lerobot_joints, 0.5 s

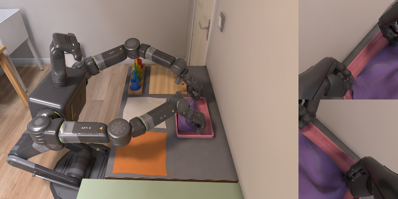R joints 101 -2 -80 40 60 -62 35, 751 29 28, 1 0 -100, 98 20 1, 0, tips 14 51 119, 22 53 125, 3 55 125, -12 50 122, -28 52 109. L joints 120 31 -113 63 95 -48 24, 741 219 65, 1 0 -100, -98 18 -1, 0, tips 17 -48 122, 23 -58 126, 4 -50 123, -10 -43 56, -22 -41 51. Torso joints 135. Base. Camera 633 -726 891, -12 73 -67, 99 14 -4
{"right_j1.pos": 101.1, "right_j2.pos": -2.0, "right_j3.pos": -80.1, "right_j4.pos": 40.0, "right_j5.pos": 59.9, "right_j6.pos": -61.8, "right_j7.pos": 34.5, "right_grip.pos": 0, "right_thumb_x.pos": 13.7, "right_thumb_y.pos": 50.8, "right_thumb_z.pos": 119.4, "right_index_x.pos": 21.6, "right_index_y.pos": 53.3, "right_index_z.pos": 124.9, "right_middle_x.pos": 3.4, "right_middle_y.pos": 54.9, "right_middle_z.pos": 124.8, "right_ring_x.pos": -12.4, "right_ring_y.pos": 50.0, "right_ring_z.pos": 122.0, "right_little_x.pos": -27.7, "right_little_y.pos": 51.5, "right_little_z.pos": 109.5, "left_j1.pos": 119.9, "left_j2.pos": 31.0, "left_j3.pos": -113.5, "left_j4.pos": 63.0, "left_j5.pos": 94.6, "left_j6.pos": -47.7, "left_j7.pos": 23.6, "left_grip.pos": 0, "left_thumb_x.pos": 16.7, "left_thumb_y.pos": -47.9, "left_thumb_z.pos": 121.8, "left_index_x.pos": 22.8, "left_index_y.pos": -58.4, "left_index_z.pos": 125.9, "left_middle_x.pos": 4.2, "left_middle_y.pos": -49.6, "left_middle_z.pos": 122.7, "left_ring_x.pos": -10.2, "left_ring_y.pos": -42.7, "left_ring_z.pos": 56.1, "left_little_x.pos": -22.3, "left_little_y.pos": -41.4, "left_little_z.pos": 51.0, "t1.pos": 134.9, "forward.pos": 0.0, "left.pos": 0.0, "turn_left.pos": 0.0}

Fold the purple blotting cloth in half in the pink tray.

{"right_j1.pos": 104.1, "right_j2.pos": -0.1, "right_j3.pos": -81.6, "right_j4.pos": 43.1, "right_j5.pos": 62.8, "right_j6.pos": -63.9, "right_j7.pos": 35.5, "right_grip.pos": 0, "right_thumb_x.pos": 18.5, "right_thumb_y.pos": 67.9, "right_thumb_z.pos": 109.8, "right_index_x.pos": 20.0, "right_index_y.pos": 37.5, "right_index_z.pos": 117.2, "right_middle_x.pos": 4.3, "right_middle_y.pos": 46.7, "right_middle_z.pos": 120.8, "right_ring_x.pos": -12.4, "right_ring_y.pos": 49.0, "right_ring_z.pos": 122.0, "right_little_x.pos": -27.6, "right_little_y.pos": 51.4, "right_little_z.pos": 109.4, "left_j1.pos": 119.9, "left_j2.pos": 31.0, "left_j3.pos": -113.5, "left_j4.pos": 62.9, "left_j5.pos": 94.6, "left_j6.pos": -47.7, "left_j7.pos": 23.6, "left_grip.pos": 0, "left_thumb_x.pos": 18.7, "left_thumb_y.pos": -70.4, "left_thumb_z.pos": 109.5, "left_index_x.pos": 20.9, "left_index_y.pos": -41.5, "left_index_z.pos": 119.0, "left_middle_x.pos": 5.5, "left_middle_y.pos": -40.9, "left_middle_z.pos": 117.1, "left_ring_x.pos": -10.3, "left_ring_y.pos": -42.9, "left_ring_z.pos": 55.9, "left_little_x.pos": -22.0, "left_little_y.pos": -41.4, "left_little_z.pos": 50.9, "t1.pos": 135.0, "forward.pos": 0.1, "left.pos": 0.0, "turn_left.pos": 0.0}
